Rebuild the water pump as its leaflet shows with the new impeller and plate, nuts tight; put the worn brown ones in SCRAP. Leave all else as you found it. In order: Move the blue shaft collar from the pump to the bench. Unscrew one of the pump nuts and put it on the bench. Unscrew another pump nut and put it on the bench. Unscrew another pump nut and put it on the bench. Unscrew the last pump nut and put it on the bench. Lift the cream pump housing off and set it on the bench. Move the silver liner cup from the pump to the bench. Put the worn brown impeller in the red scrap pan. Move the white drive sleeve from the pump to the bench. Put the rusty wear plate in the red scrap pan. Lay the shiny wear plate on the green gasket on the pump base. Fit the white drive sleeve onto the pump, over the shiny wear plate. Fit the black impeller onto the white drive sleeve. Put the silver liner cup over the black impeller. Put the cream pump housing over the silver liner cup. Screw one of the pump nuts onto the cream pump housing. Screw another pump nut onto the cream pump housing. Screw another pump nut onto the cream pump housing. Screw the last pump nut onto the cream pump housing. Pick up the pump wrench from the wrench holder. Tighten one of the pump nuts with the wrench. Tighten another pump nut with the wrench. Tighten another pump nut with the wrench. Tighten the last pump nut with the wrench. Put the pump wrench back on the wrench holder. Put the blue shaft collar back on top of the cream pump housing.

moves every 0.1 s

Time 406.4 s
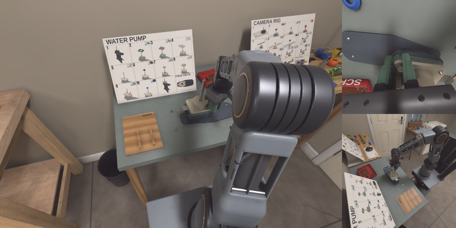C548 R546625369497600501427499432015e537539292 E486549

R505500506502439499500
R503500507502439499500
R502500507502438499500
R500500507502442499500
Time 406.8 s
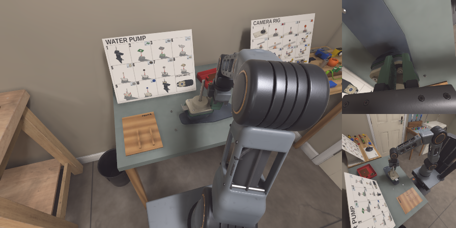C548 R548625371496600501507502400015e537540295 E486549

R497500507502449499500
R497500505501464499485
R498500503501483500500
hold
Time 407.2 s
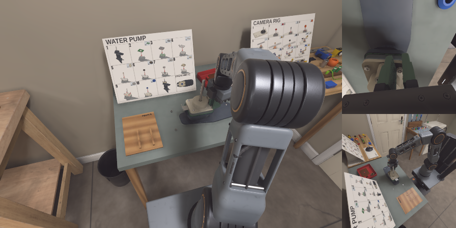C548 R547625373497600501547503412014e538540296 E486549

R498500501500500500500
R499500500
hold
R500500498499514500500
